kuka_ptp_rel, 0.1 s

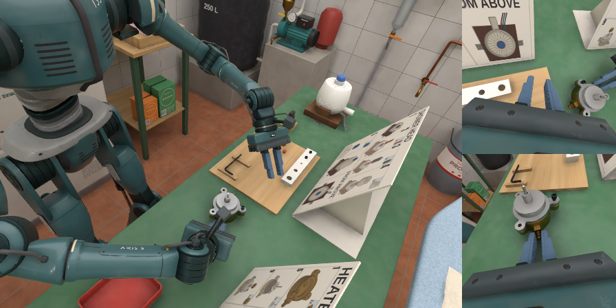R joints 48 23 -67 63 -71 59 -83, 495 -10 18, -11 79 -60, 99 13 0, 11. L joints 36 42 -44 97 -128 56 3, 564 181 94, 54 -38 -75, -57 -82 0, 22. Torso joints 455. Base. Camera 640 -383 652, -26 68 -68, 88 46 12

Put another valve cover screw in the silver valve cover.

R: GRIP(0.0)
L: PTP_REL {A1 -0.55, A2 1.93, A3 1.28, A4 -2.69, A5 4.81, A6 -2.92, A7 -5.55}
